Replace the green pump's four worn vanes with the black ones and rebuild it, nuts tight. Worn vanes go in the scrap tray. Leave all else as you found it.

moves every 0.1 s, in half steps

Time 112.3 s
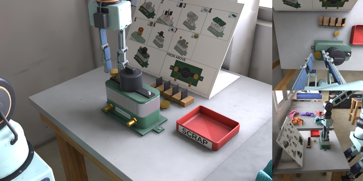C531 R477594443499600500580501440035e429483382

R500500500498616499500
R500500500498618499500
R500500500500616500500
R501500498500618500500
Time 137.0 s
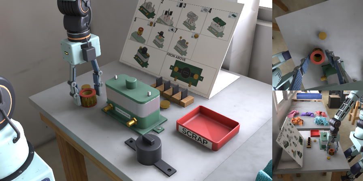C531 R453620450500600499573501568066e429486395

hold
hold
R500490500
R500474500
R503446499
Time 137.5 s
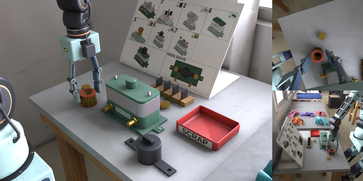C531 R453616450500600499573501568066e429486393

R511420495
R534404481
R560402467500498500478
R587408452
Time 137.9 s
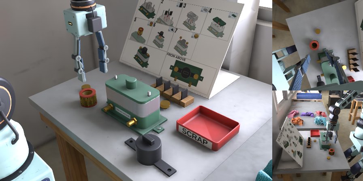C531 R463595445500600500573500569061e426482379

R605420442
R608448442
R598478445498500499500
R574504460
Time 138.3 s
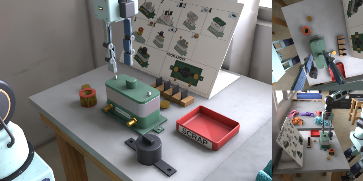C531 R484586433500600500573500568044e427481374

R549518472
R523522487
R508518496
R503510499
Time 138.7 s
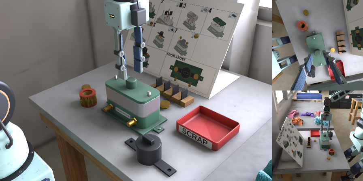C531 R489590430500600500573500569044e430482377

R500504500
hold
hold
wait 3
R500508500
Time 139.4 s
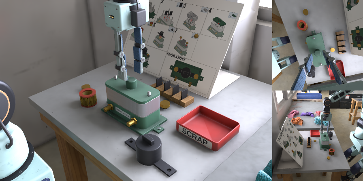C531 R489590430500600500573500569044e430482377

R500520500
R500530500
R498536499
R500528500
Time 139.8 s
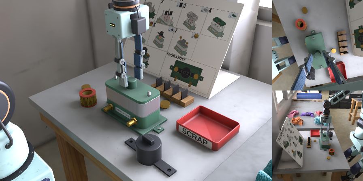C531 R489596430500600499573500569044e432483380

R500514500
R498506499
hold
hold
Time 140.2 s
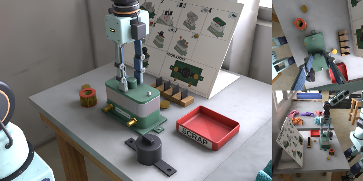C531 R489598430500600500573500569044e432483381

R502498501500500500474
hold
R500500500
hold
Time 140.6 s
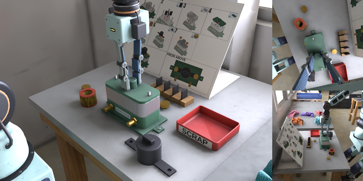C531 R489598430500600500573500569029e432483381

hold
hold
hold
hold
R500490500
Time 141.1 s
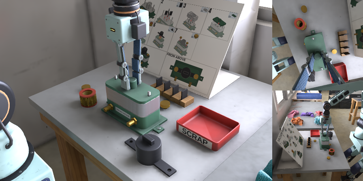C531 R489598430500600500573500569029e432483381

R500476500
R498456506
R496448517
R492462545
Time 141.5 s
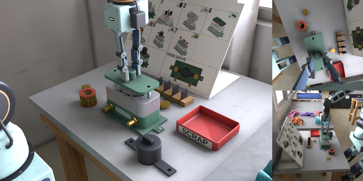C531 R488590432500600500573500569029e430482378

R487484575
R481498602
R475506618
R474524624e514528584
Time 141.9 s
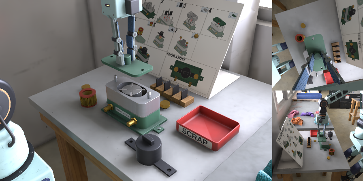C531 R484589452500600499573501568029e434485390

R476546621
R477568607
R480582592
R487586563
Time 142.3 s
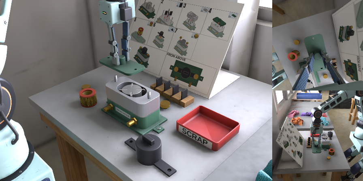C531 R480601474500600498573501569029e438495410

R494582534
R498570513
R501554503501502498500
R501530498
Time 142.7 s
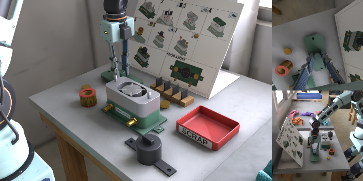C531 R478619481500600499573500568029e441501418

R501514498500500500515
R501504498
hold
hold
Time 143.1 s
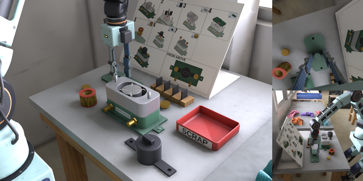C531 R478621481500600499573500568044e441502419

hold
R500502500
hold
hold
hold
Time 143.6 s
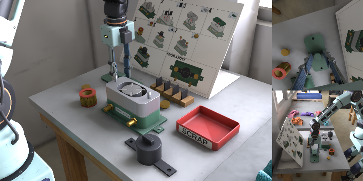C531 R478621481500600499573500568044e441502419

R500490500
R501476498
R501450496
R502426487
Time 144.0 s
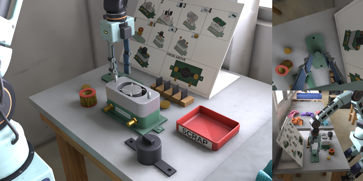C531 R478615481500600499573500568044e440500416

R509410461
R516408432500500500540
R519420405500500500540
R521436387500500500540
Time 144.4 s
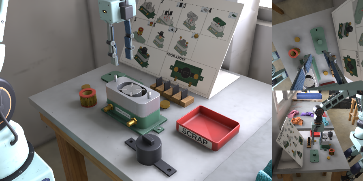C531 R481596467501600500573499568054e436489400

R524464379499500502536
R525488382
R524504391
R520514403
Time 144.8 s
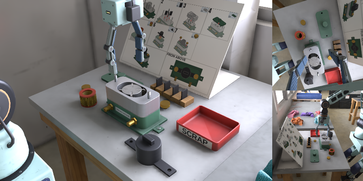C531 R486592441501600501573499568090e432483383

R513528429
R507538457
R504532479
R503518492
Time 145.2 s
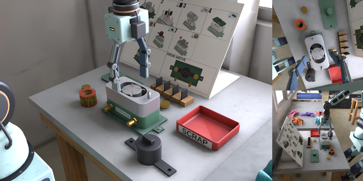C531 R488598430500600500573500568090e432483380

R501508498
hold
hold
hold
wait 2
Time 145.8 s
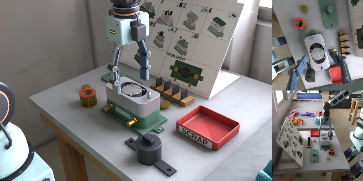C531 R489599430500600500573500568090e432483381

hold
R501506503
R501512503
R499524502
R498534499
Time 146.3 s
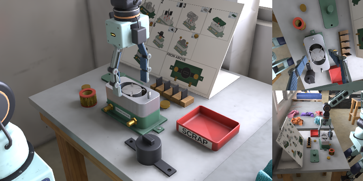C531 R489602431500600500573500568090e434483382

R501534498
R501528498
R500518500
R499510502
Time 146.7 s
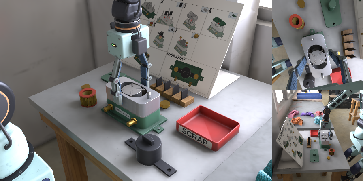C531 R489608430500600500573500568090e436484385

hold
hold
R500500500500500500474
hold
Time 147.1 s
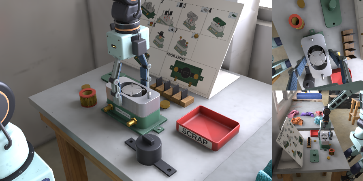C531 R489609431500600500573500568087e436485385

hold
hold
hold
hold
